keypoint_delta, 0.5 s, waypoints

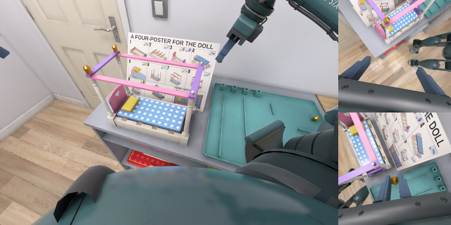R 169 208 422, -30 94 17, 48 0 88, 17. L -366 141 250, 41 90 17, 39 0 -92, 110. Base. Head -27 49. Camera 494, 0 76 65, 100 0 0

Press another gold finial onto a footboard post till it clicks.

R445486496505499498481499471 L500500500500500499501500499 E501500
